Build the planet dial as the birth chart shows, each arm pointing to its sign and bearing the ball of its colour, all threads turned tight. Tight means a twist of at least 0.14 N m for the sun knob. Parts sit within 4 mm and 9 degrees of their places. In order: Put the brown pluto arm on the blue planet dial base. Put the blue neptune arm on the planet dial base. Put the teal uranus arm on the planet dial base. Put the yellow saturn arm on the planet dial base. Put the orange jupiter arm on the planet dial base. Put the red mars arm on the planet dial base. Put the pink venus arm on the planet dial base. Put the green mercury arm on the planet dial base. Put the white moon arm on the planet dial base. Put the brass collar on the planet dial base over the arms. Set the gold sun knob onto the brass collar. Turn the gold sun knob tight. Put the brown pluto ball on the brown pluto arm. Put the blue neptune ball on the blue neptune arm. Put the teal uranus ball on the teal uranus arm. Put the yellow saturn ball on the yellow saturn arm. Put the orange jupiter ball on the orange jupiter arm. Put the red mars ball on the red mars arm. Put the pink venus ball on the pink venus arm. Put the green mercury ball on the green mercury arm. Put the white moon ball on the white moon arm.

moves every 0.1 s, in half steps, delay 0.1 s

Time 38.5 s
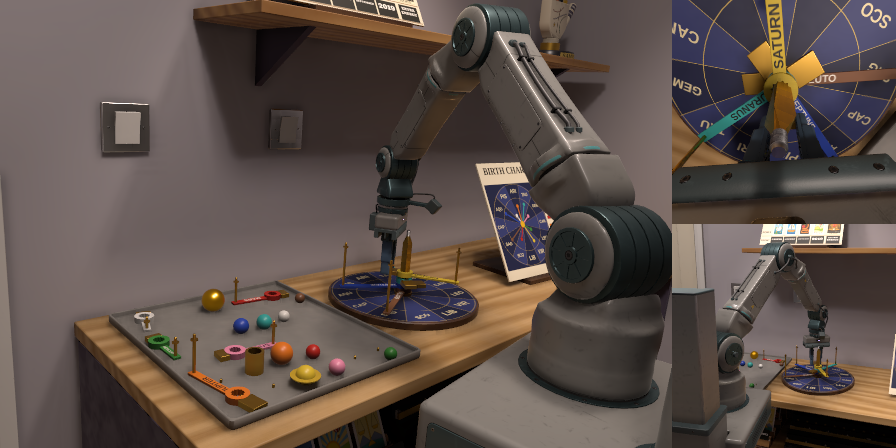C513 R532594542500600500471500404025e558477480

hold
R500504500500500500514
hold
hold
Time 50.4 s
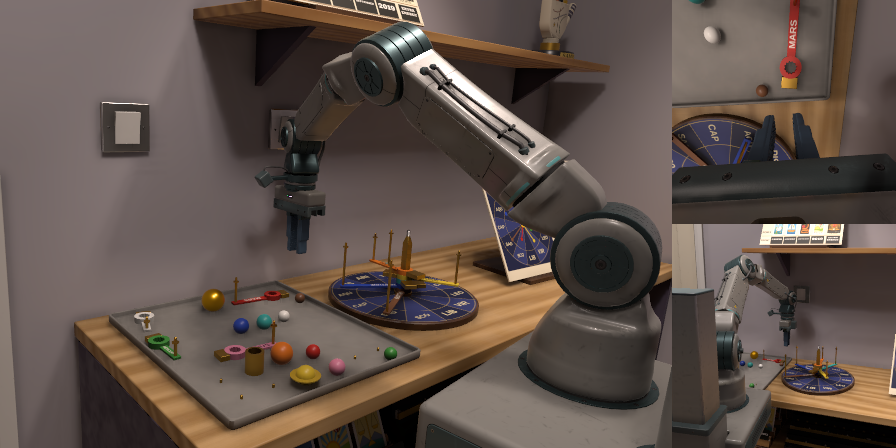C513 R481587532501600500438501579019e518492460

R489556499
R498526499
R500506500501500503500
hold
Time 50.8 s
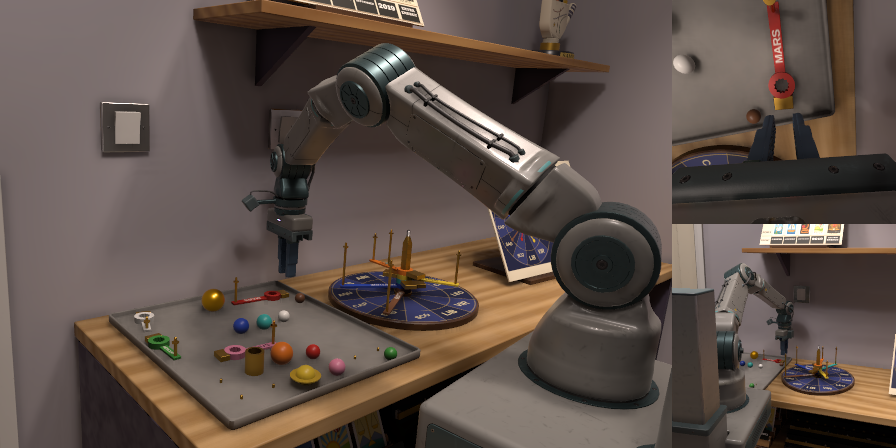C513 R480594532500600500443500582019e516496461

R500500500500500500500
hold
hold
R500498500500500500518
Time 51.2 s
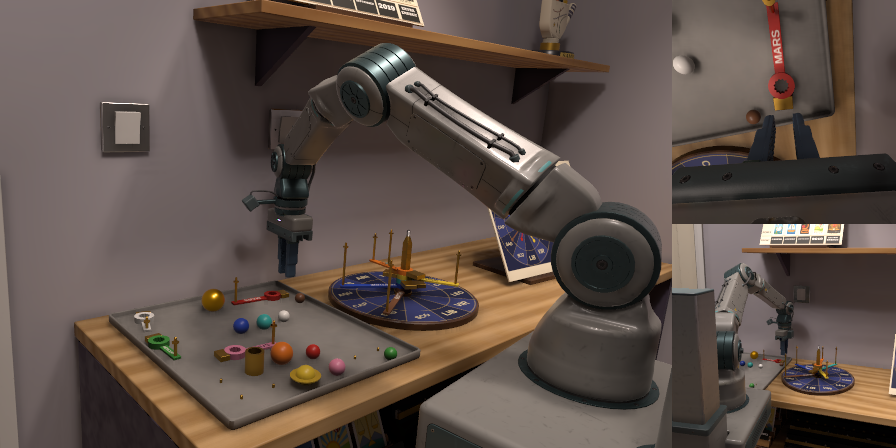C513 R480594532500600500443500582019e516496461

hold
hold
hold
R500514500500498500500
R500538500500496500500
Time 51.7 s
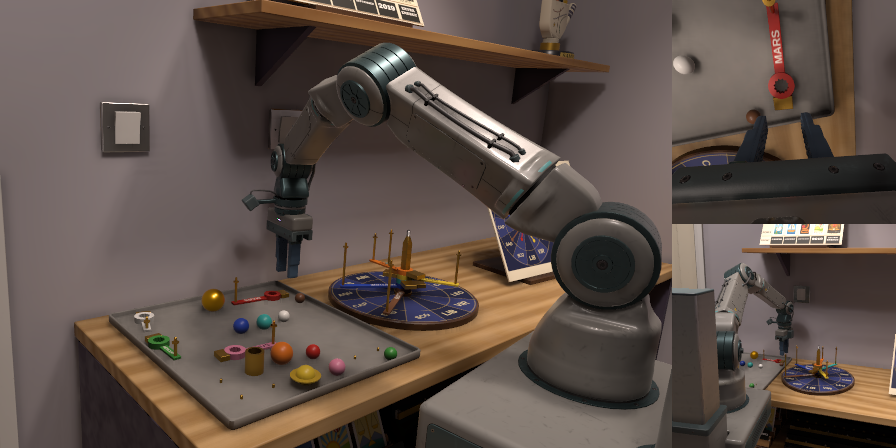C513 R479594532500600500443500582037e516496461

R500554500500496500500
R499552502
R500536500
R500518500
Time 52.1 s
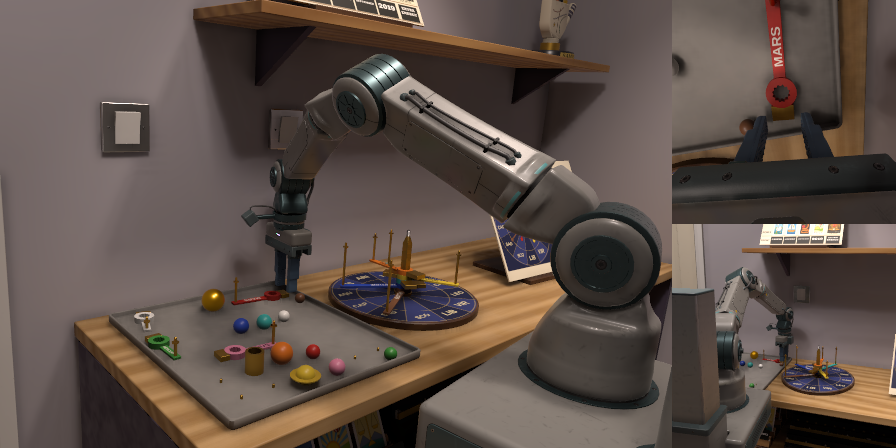C513 R479604532500600500441500581037e514501464

hold
hold
R500500500500500500463
hold
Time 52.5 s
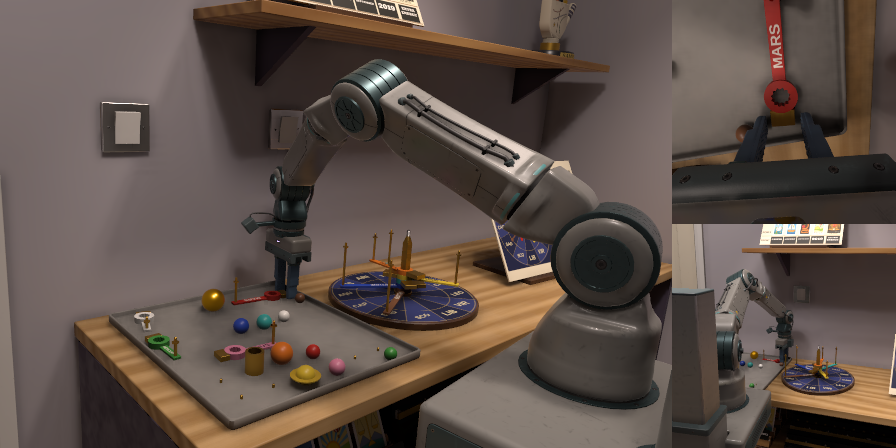C513 R479605532500600500441500581037e514502464

hold
hold
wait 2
R502468501500498500500
R506434501500492500500
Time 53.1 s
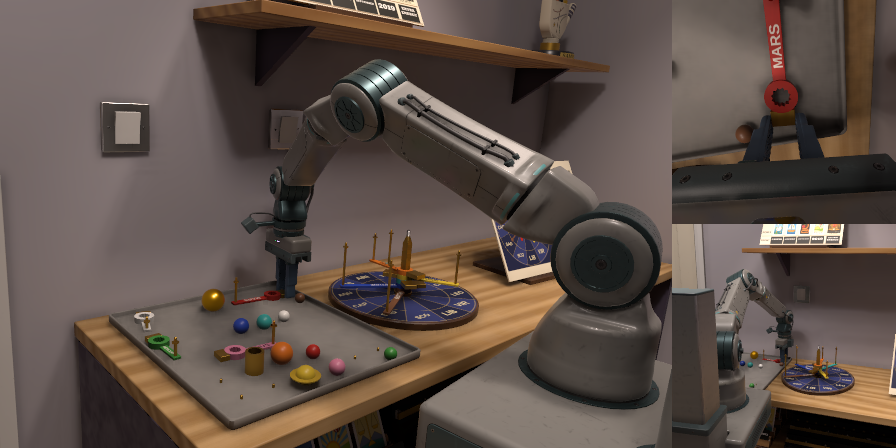C513 R479605532500600500441500581025e514502464

R520398504500474500500
R539384508500456500500
R564382517500442500500
R587394521500434500500
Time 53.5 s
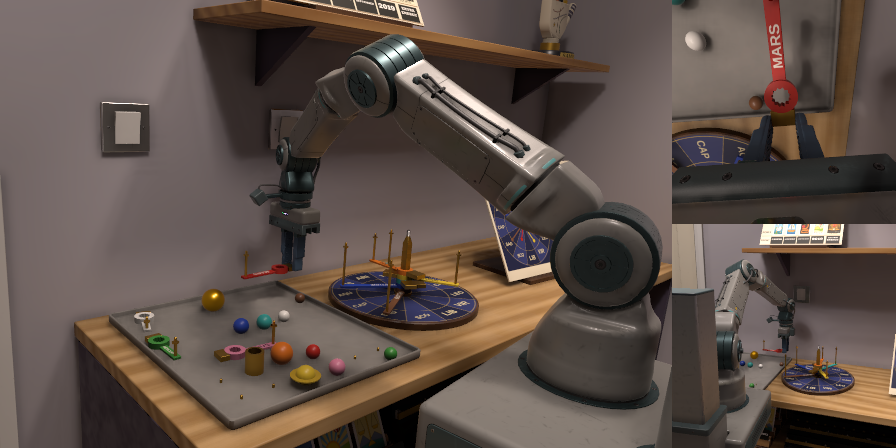C513 R485584533500600500425500566025e523486461

R605412526500432500500
R615428527498432499500
R623446529498432499500
R629460530500434500500
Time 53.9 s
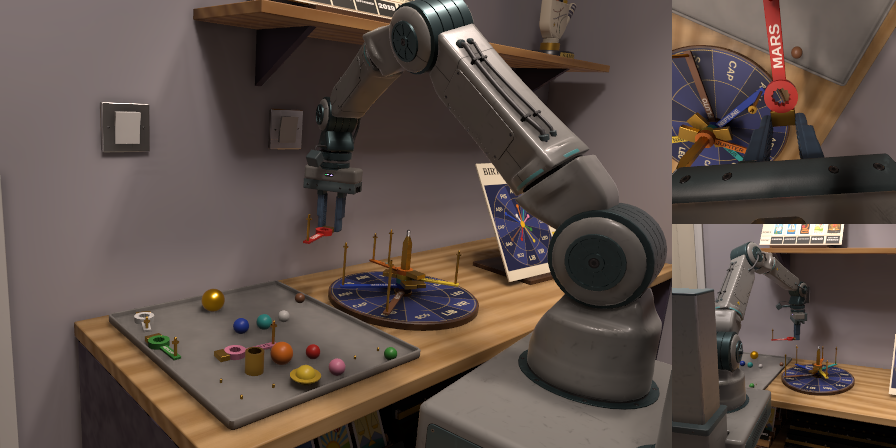C513 R506567538500600500403500523025e539473463

R633476532500438500500
R627488531500446500500
R603504525500466500500
R573512517500486500500
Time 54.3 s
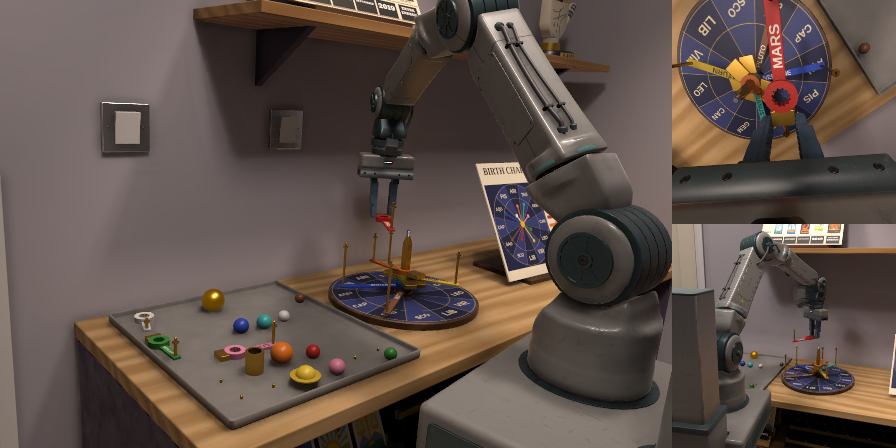C513 R533563545500600500402500482025e553468467

R537510507
R512504502
R502500501
hold
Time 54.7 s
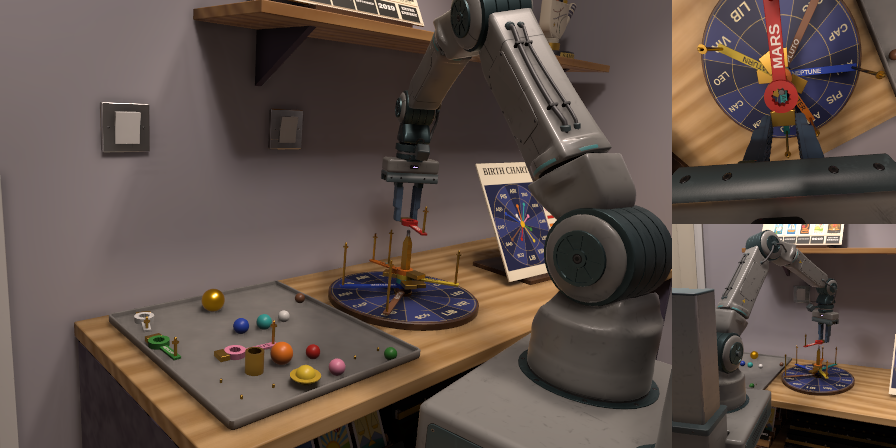C513 R540565547500600500402500479025e555468468

R500502500
R500512500
R500526500
R500536500e485512510
R500540500
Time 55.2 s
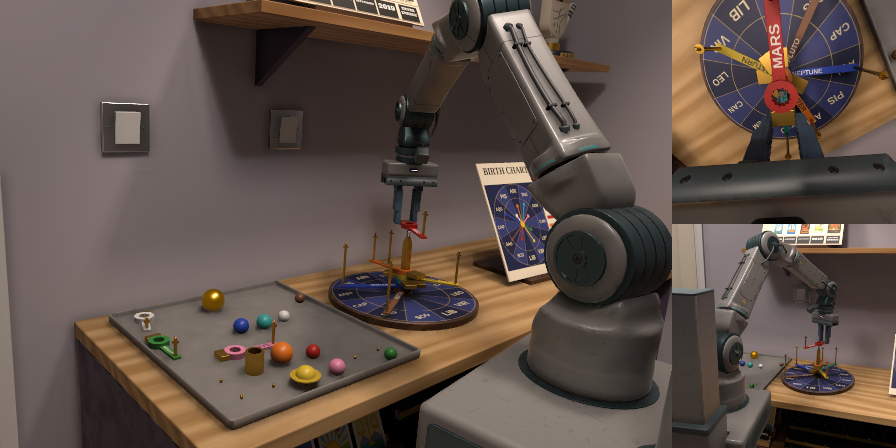C513 R540568547500600500402500479025e553470469

R500546500
R502552501
R502562501
R502566501
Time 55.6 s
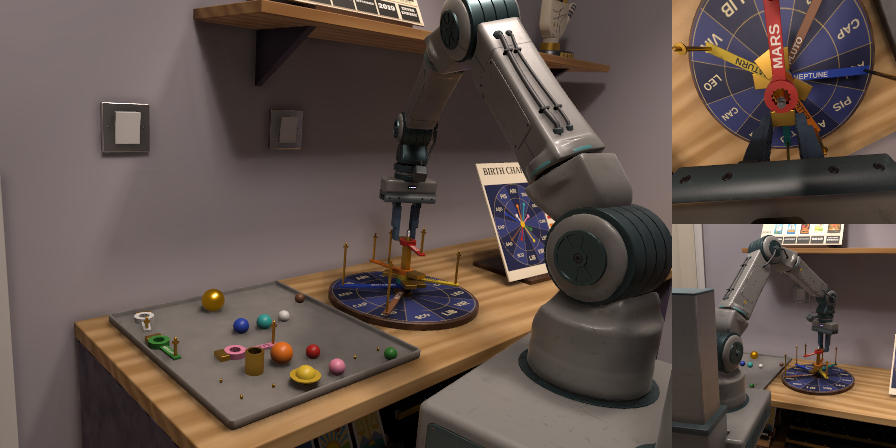C513 R540578547500600500402500479025e551474473

R502558501
R499538502
R502518501
hold
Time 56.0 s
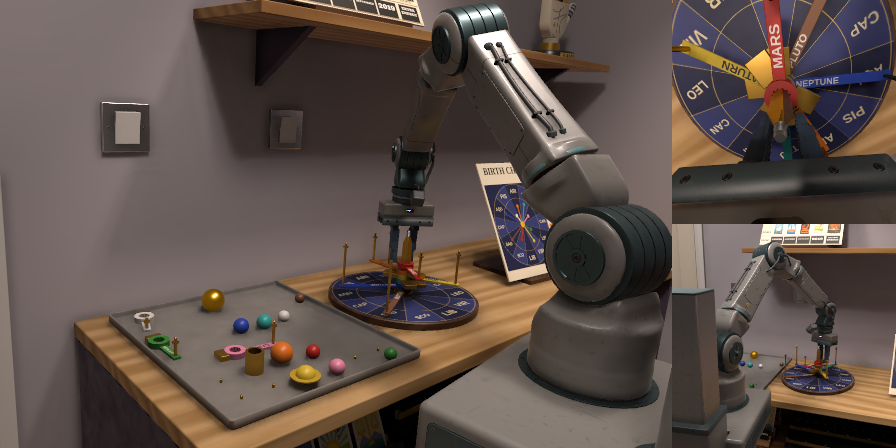C513 R540589547500600500402500479025e550477477

hold
R502502501500500500516
hold
hold
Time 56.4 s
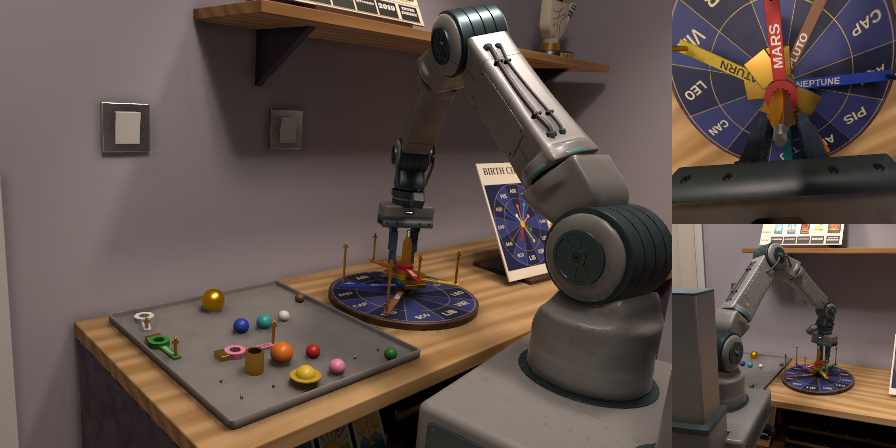C513 R540589547500600500402500479041e550477477

hold
R496500498
hold
hold
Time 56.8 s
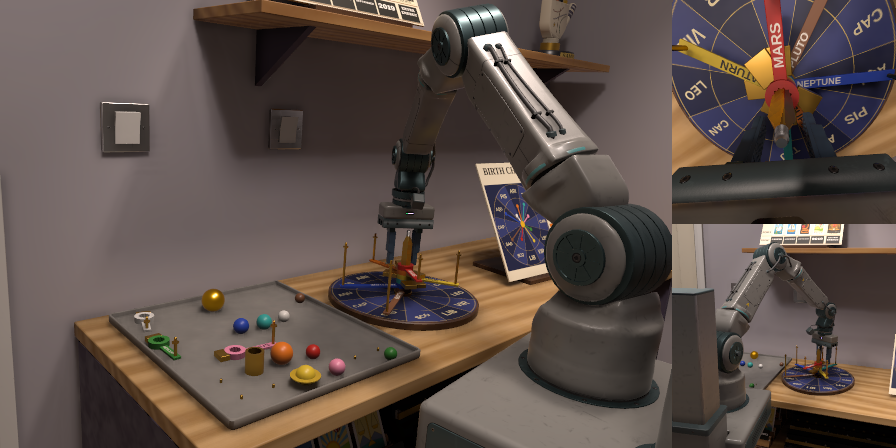C513 R540589547500600500402500479041e550477477

hold
R500472500
R500440500
R500404500
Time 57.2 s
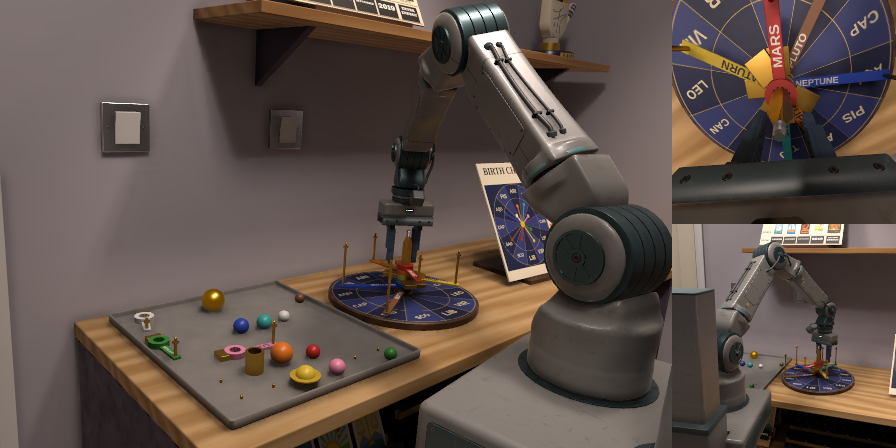C513 R540583547500600500402500479041e551475474

R498388495
R478392474500504500500
R456412448500508500500
R432442424498516499500
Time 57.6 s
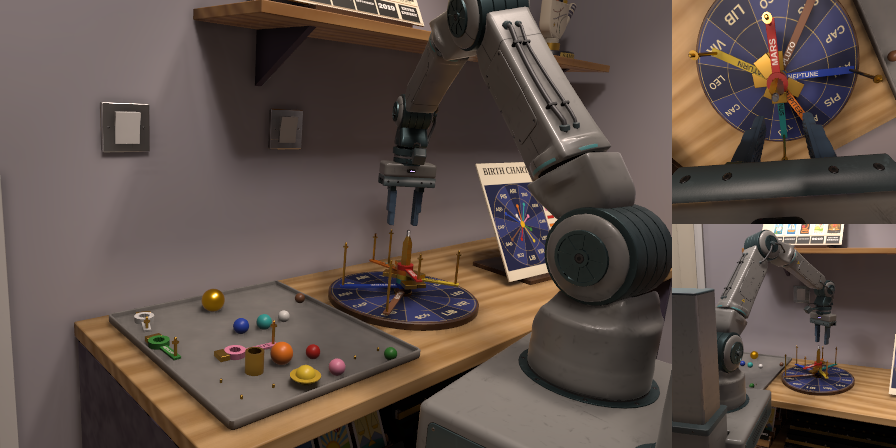C513 R535562542499600500402499482041e553466464

R422468409498524499500
R415484402498532499500
R413492401500536500500
R415498402500538500500
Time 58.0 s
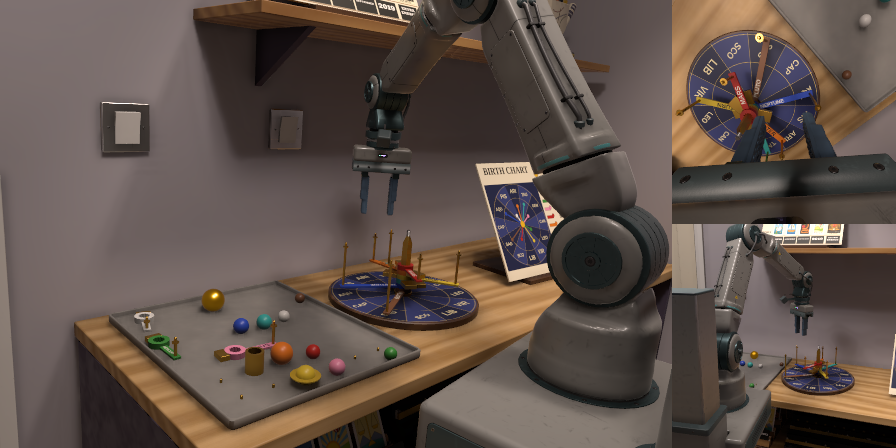C513 R519557522500600500400500503041e550460449

R416502403498538499500
R416506403498538499500
R415510402498540499500
R415516402500540500500e469502449
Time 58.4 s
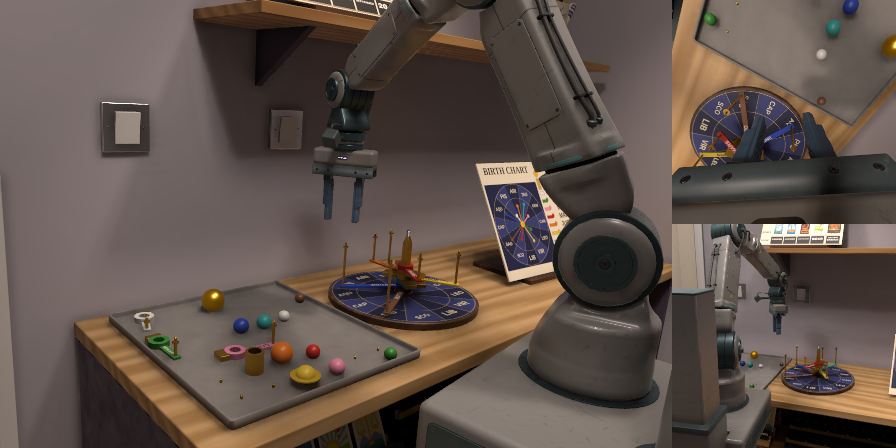C513 R501559502500600500405500530041e546458438

R415520402500538500500
R415526405500538500500
R417532406500538500500
R418538409499538502500
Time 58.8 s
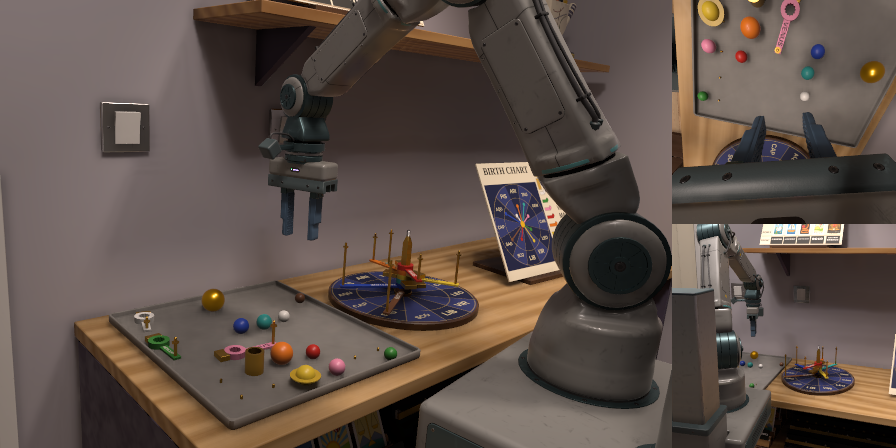C513 R484564482501600500416500555041e538460429

R420546410499538502500
R423556412500538500500
R427568416500534500500
R438584429500526500500
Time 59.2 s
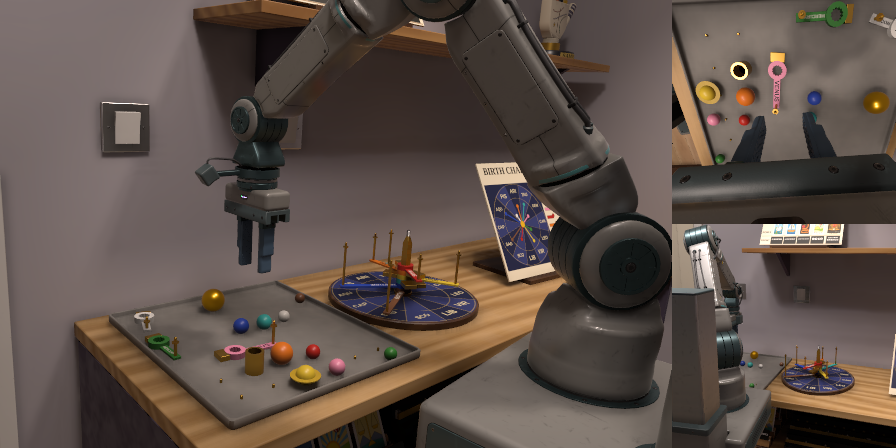C513 R468575464501600500433500574041e527467421

R450594445499518502500
R470588467499510502500
R485568485
R497536498
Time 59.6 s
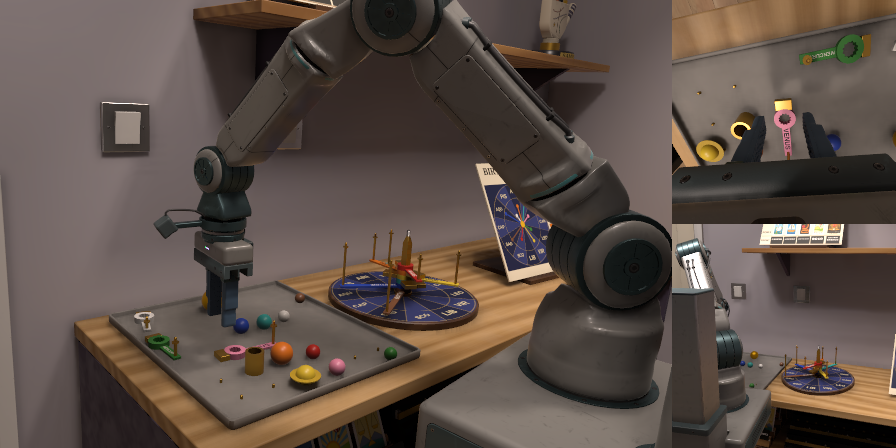C513 R461593455500600500440500580041e517476418

R500512500500500500500
hold
hold
R501524498
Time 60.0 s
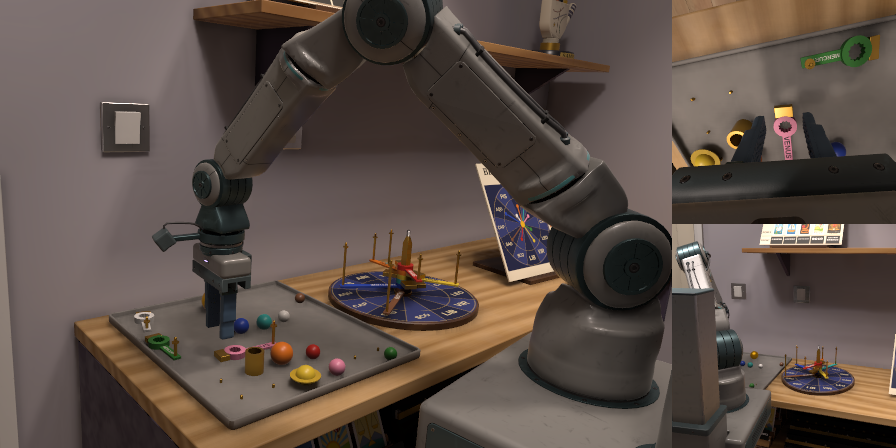C513 R461594455500600500440500580041e516477418

R500548496500498500500
R500556496
R500542500
R502524501
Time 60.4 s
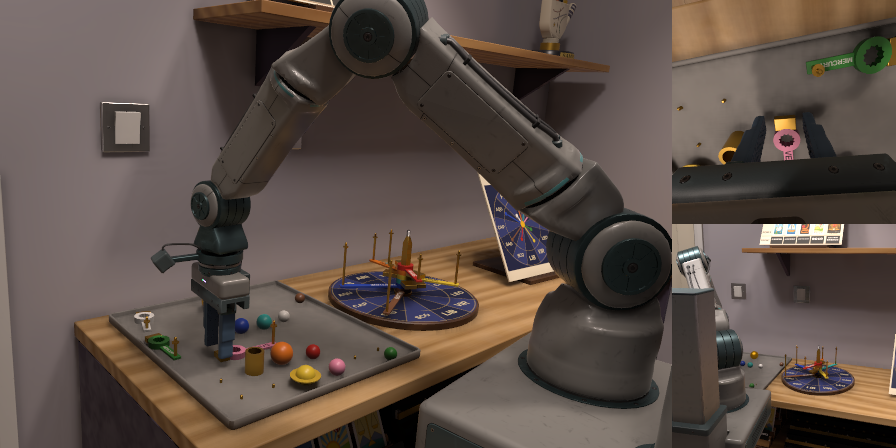C513 R461604455500600500439500580041e512482419

hold
hold
hold
hold
hold
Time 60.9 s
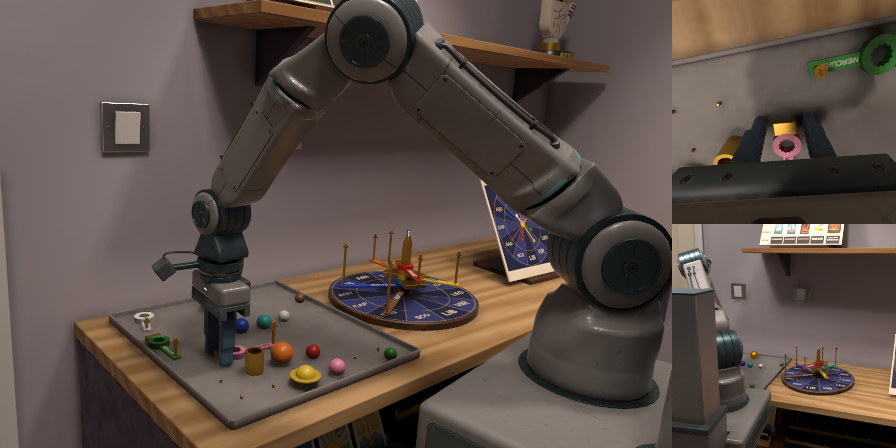C513 R461605455500600500439500580041e511483420

R500500500500500500460
hold
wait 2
R501500503
hold
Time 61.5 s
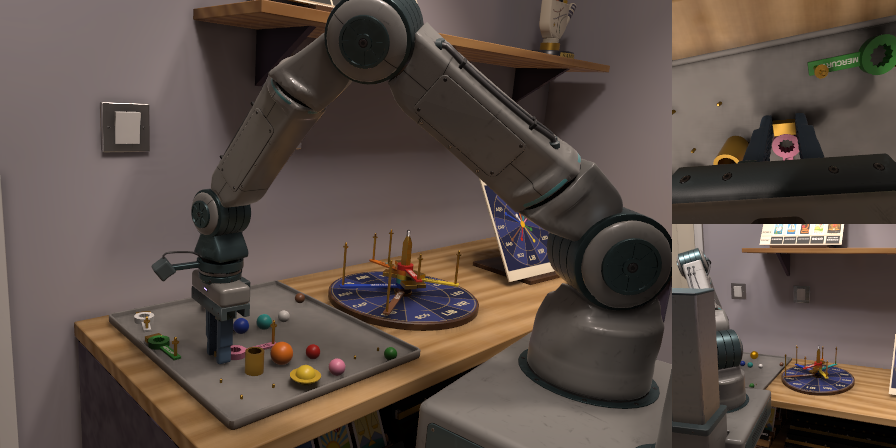C513 R461605455500600500439500580025e511483420

hold
hold
R502470501
R508436507500498500500
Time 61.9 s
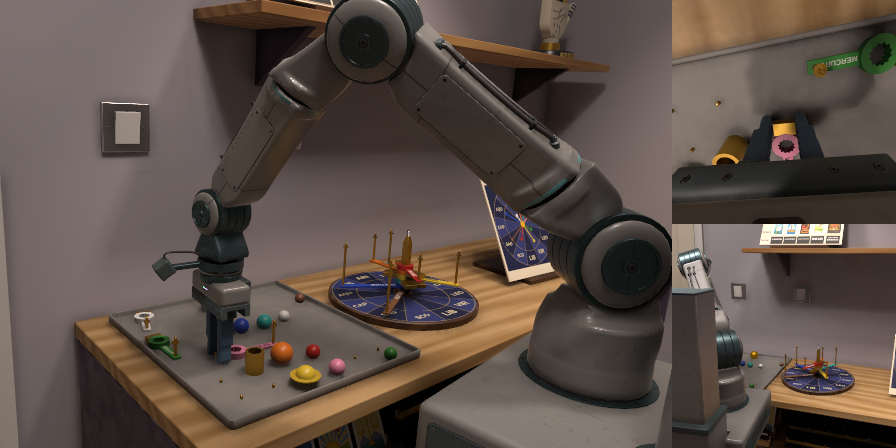C513 R461605455500600500439500580025e512482419

R524404522500494500500
R544394540500488500500
R563398560500482500500
R577412575500478500500
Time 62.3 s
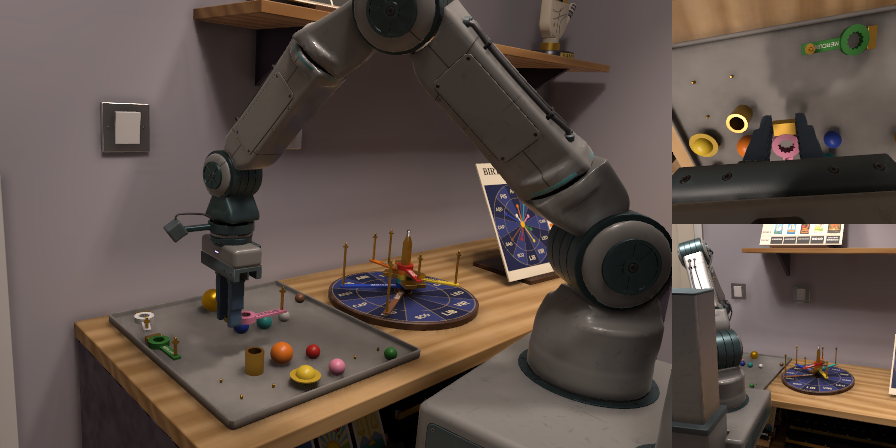C513 R467585461500600500435500576025e525469421

R584430583498478499500
R590442589498476499500
R594454591500476500500
R596460592502476501500
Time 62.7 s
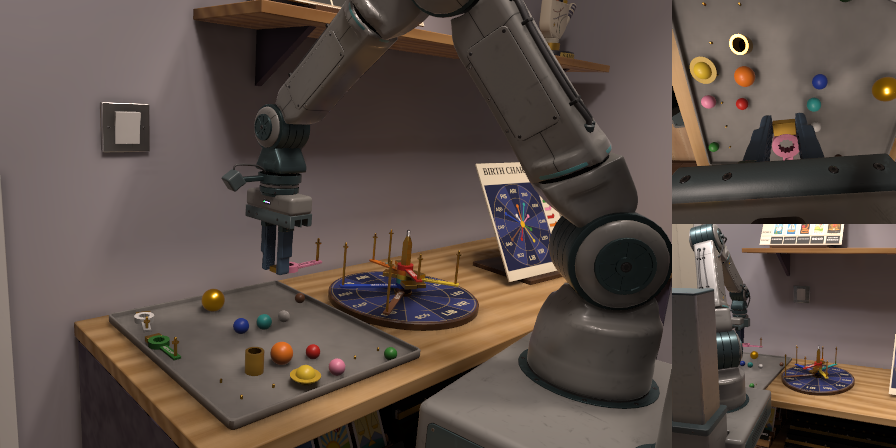C513 R484571478500600499423500564025e538460430

R596468592501476498500
R596474594501476498500
R598480595500476500500
R598482595500476500500
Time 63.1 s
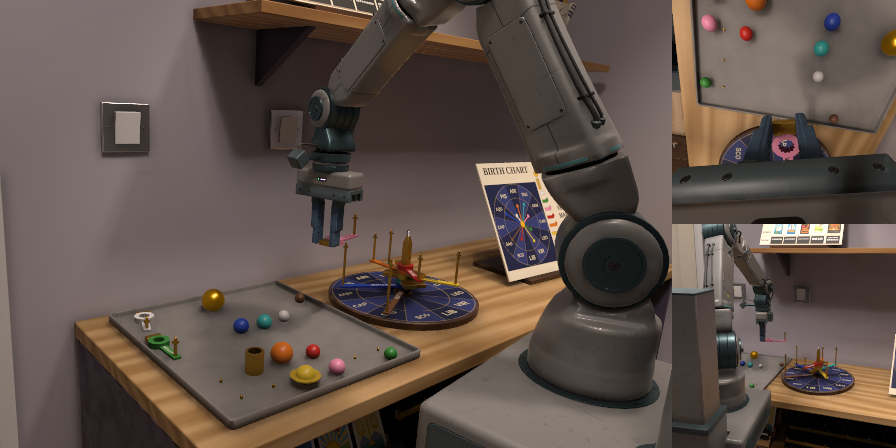C513 R504565498500600500413500550025e547457438

R598486595500478500500
R597492597501478498500
R599498598503482499500
R595502593502486501500e509518553
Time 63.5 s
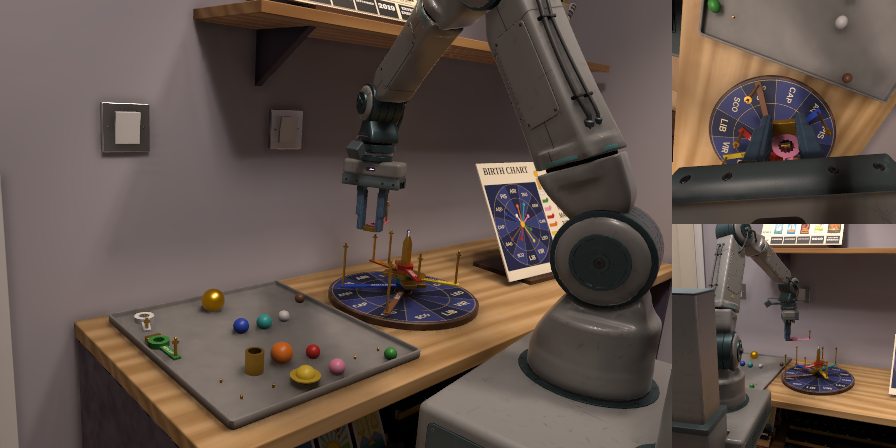C513 R524563518500600499406500535025e552459449

R579510576
R557514554
R528510527501498498500
R509502509
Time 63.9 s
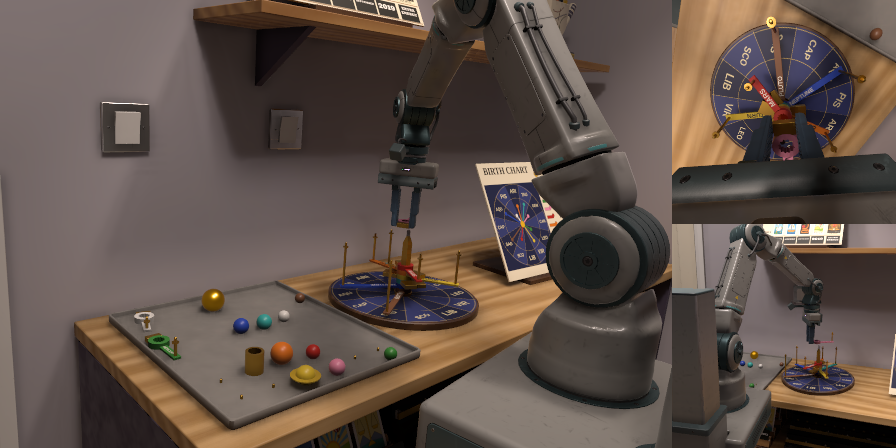C513 R539565532500600500405500531025e553462457

hold
hold
R500516500500502500500
R499532497500504500500
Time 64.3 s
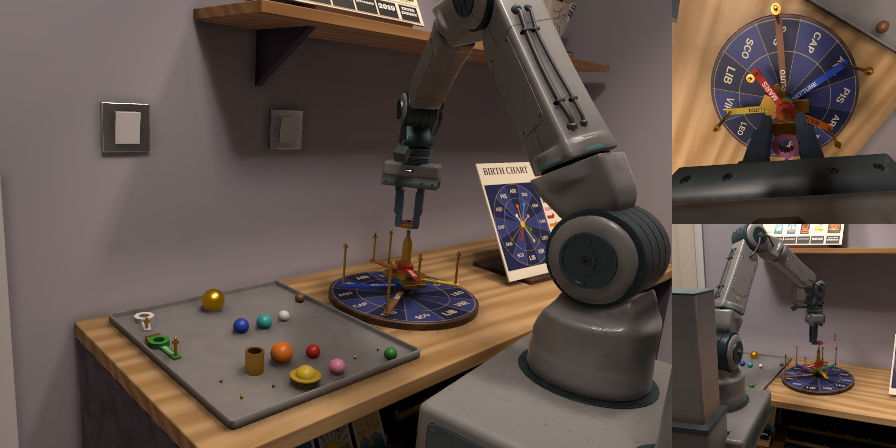C513 R540565533500600500405500530025e552463457

R499544497
R500548500
R500560500
R500570500
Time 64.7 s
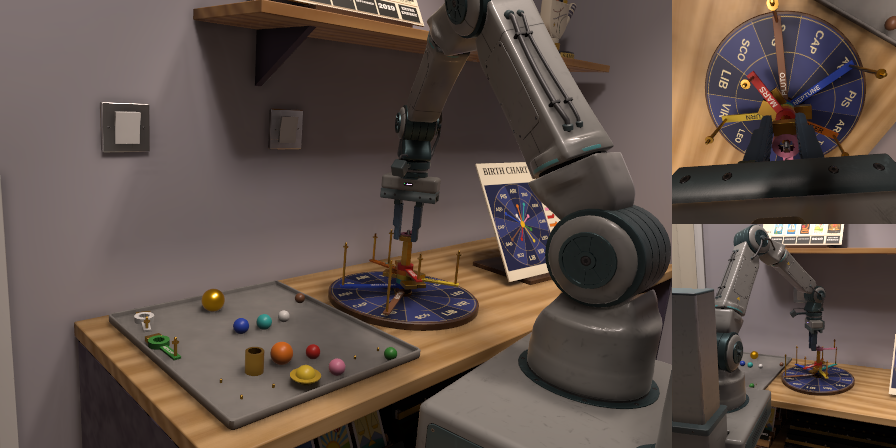C513 R539574532500600500405500532025e550466461

R502562501
R502546501
R502522501
R502508501
